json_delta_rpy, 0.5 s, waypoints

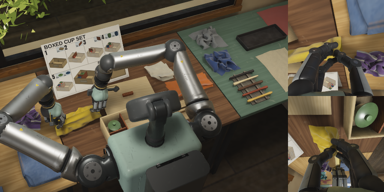R 497 74 133, -2 21 -98, -100 -1 2, 0, tips 0 -8 145, 23 -4 145, 0 8 148, -23 3 146. L 501 267 109, -2 -11 -99, 29 95 -11, 0, tips 0 2 144, 23 -4 145, 0 -15 148, -23 3 145. Base. Camera -522 378 1554, 55 -30 -78, -42 -91 5

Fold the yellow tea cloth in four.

{"right": {"position": {"x": -3.9, "y": -0.5, "z": -3.5}, "rotation": {"roll": -0.4, "pitch": 0.1, "yaw": 0.0}, "thumb": {"thumb_x": 0.0, "thumb_y": 9.0, "thumb_z": -4.2}, "index": {"index_x": 0.0, "index_y": 0.2, "index_z": 0.4}, "middle": {"middle_x": 0.0, "middle_y": -9.2, "middle_z": -3.5}, "ring": {"ring_x": 0.0, "ring_y": -2.5, "ring_z": -1.7}}, "left": {"position": {"x": -4.1, "y": 0.7, "z": -4.0}, "rotation": {"roll": 0.1, "pitch": 0.1, "yaw": 0.0}, "thumb": {"thumb_x": 0.0, "thumb_y": -4.7, "thumb_z": -2.4}, "index": {"index_x": 0.0, "index_y": 0.2, "index_z": -0.1}, "middle": {"middle_x": 0.0, "middle_y": 8.7, "middle_z": -2.8}, "ring": {"ring_x": 0.0, "ring_y": 0.3, "ring_z": -0.1}}, "base": {"forward": 0.0, "left": 0.2, "turn_left": 0.0}}
